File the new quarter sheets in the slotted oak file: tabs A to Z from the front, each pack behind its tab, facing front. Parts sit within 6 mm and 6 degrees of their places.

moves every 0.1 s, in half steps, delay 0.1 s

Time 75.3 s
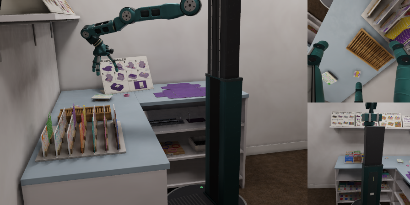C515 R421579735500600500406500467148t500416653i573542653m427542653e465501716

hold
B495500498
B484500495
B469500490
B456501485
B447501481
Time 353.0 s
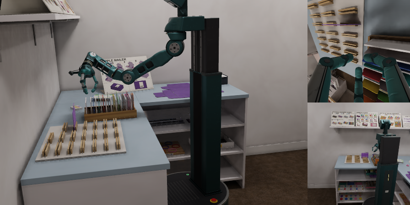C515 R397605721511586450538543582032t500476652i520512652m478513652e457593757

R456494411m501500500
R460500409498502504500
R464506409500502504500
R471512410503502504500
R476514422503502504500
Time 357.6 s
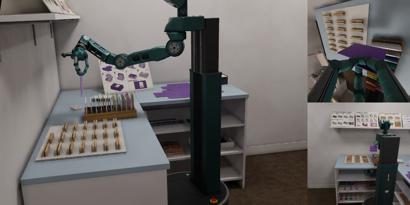C515 R390580729509587451536543583000t500494651i506503651m492505653e448569760

R520508560
R513504532
R503500506503498499500
hold
hold
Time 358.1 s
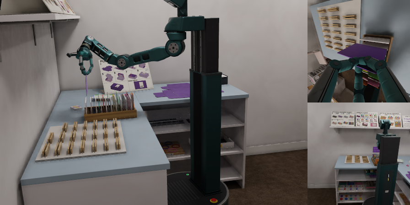C515 R393582740509587451535543583000t500494651i506503651m492505653e450571768

R500500500
hold
R500516500499498497500
R496544498498496495500
R495568497501496494500
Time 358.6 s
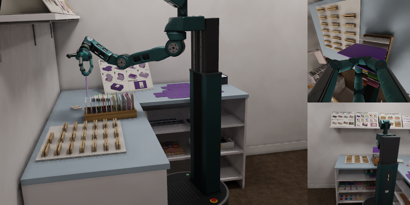C515 R393584740511587451535543584000t500494651i506503651m492505653e450571767

R496582498
R500586500
R500580500
R499564502
R502544501
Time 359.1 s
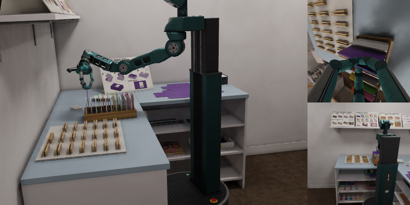C515 R392606740514586452535541584000t500494651i506503651m492505653e452579766

R500532500
R500528500
R500528500
R500530500
R500522500
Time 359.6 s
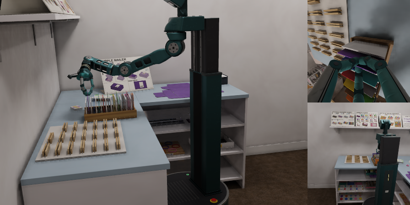C515 R392615740514587452535541584000t500494651i506503651m492505653e453583766

R500510500
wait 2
R500500500t500523484i471483474m533481471
R500502500t500512491i482490484m522487482
R500504500t500489499i505503497m498501496
R500504500t500475502i522513501m480511500
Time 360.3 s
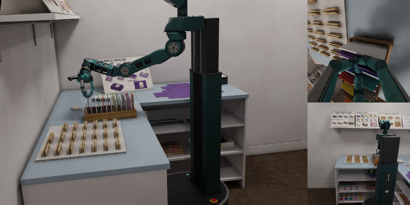C515 R392617740514587452535541584000t500494651i506503651m492505653e454584766

Rt500475502i526515502m477513500
R500496500t500479502i523513503m478512502
R500476500t500491500m490506500
R500456496t500497500i512507502m498501500
R500444470503494504500i504502501
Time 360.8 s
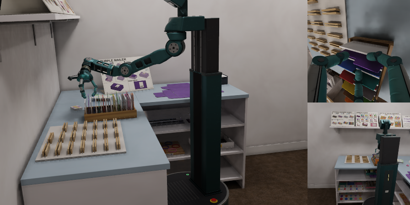C515 R393615740514587452535541584053t500465652i529517652m469518652e454583766

R504446441507488508500i499499500
R510464413511484513500i497498500
R513486398512480515500
R519496395510478515500
R524498395509480516500
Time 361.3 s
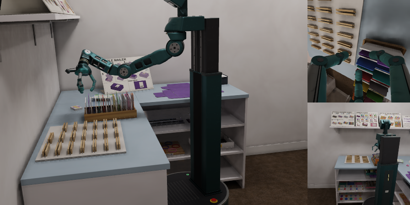C515 R394605723511591460521537590054t500465652i531518652m470517652e452584755

R531500399509480518500
R535500399509480518500
R541500402507482517500
R546500404506482519500
R551498407504482518500
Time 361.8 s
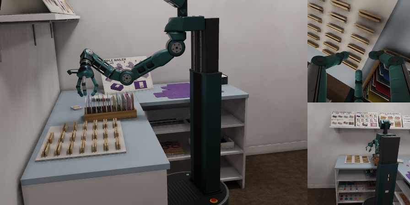C515 R402605695502595469498531595053t500465652i531518652m470517652e456591736

R557498410504482518500
R563498416501482519500
R568500418501482519500
R572502423500482518500
R575504427499482520500
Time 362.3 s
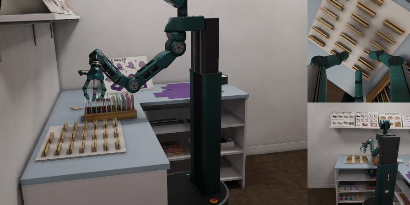C515 R418604671489595472476525594053t500465652i531518652m470517652e465599721

R579504431497482519500
R583504437496484516500
R574504451497486514500
R557504465496488512500
R530502482
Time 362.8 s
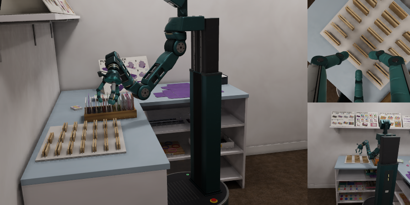C515 R439605653477592467458521588053t500465652i531518652m470517652e478608711

R509500496499498502500
R500500500
hold
hold
hold
B498500497
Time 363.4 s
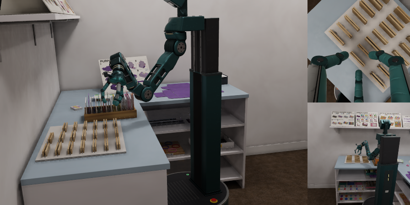C515 R443606651476591466455521587053t500465652i531518652m470517652e481610710

B493500489
B485500478
R503498504 B476501466
R504496505 B468501456
R503496504 B462502447
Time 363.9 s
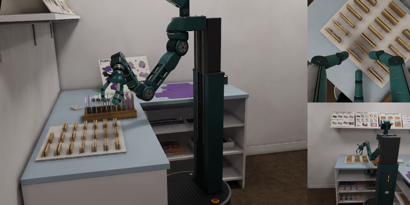C515 R442606660474591467461521590053t500465652i531518652m470517652e484610716

B457502439
R499500502 B452503432
B449503427
B447504424
B446504423
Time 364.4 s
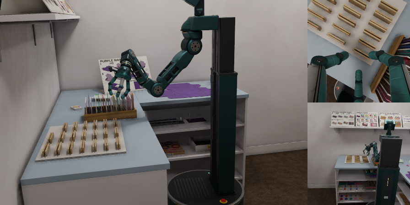C515 R446606694467591474483521596053t500465652i531518652m470517652e501610738

B446504424
B448504427
B451503431
B456503437
B461503444
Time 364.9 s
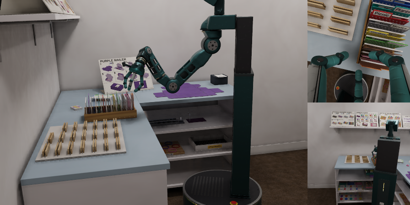C515 R463606731461591485511521597053t500465652i531518652m470517652e527610758

B467502453
R498502499 B474501465
R497502496 B482501476
B490501486
R496502498
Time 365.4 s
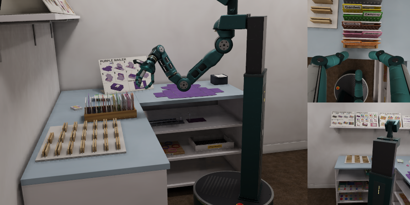C515 R477605749459591491527521594053t500465652i531518652m470517652e544610766

hold
hold
hold
hold
hold
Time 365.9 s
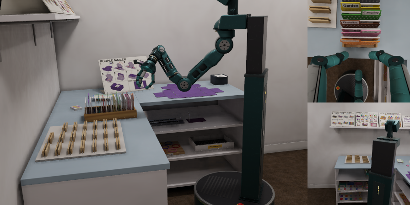C515 R477606749459591492527521594053t500465652i531518652m470517652e545610766

hold
hold
hold
hold
R495520502 B500500500
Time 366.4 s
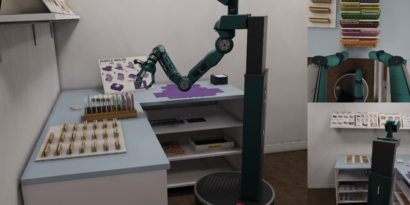C515 R477606750459591492528521594053t500465652i531518652m470517652e545610766

R489542503
R492566503
R497582501
R502592501
R502592501
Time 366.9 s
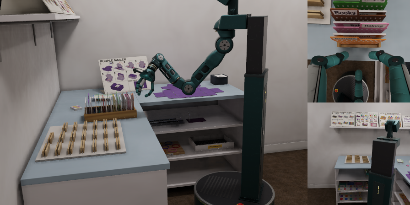C515 R475622750459591492528521594053t500465652i531518652m470517652e551616765

R500588500
R500580500
R500562500
R497542501
R484522496
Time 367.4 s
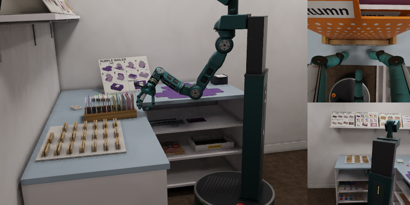C515 R475642750459591492528521594053t500465652i531518652m470517652e562623764

R468510492
R456502493
R452500493500502500500
R444496491t500498501
R437496487i505503502
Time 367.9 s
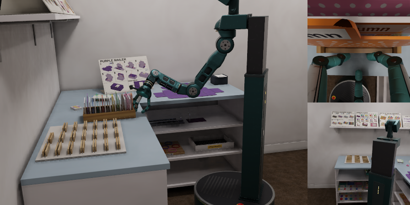C515 R467645749460591492529521594046t500470651i525515651m470517652e557620763

R434498488t500493503i507504503
R436496489t500492503i508505503
R440496489t500491503i509505503
R442496490t500490502i510506502
R444496491t500490502
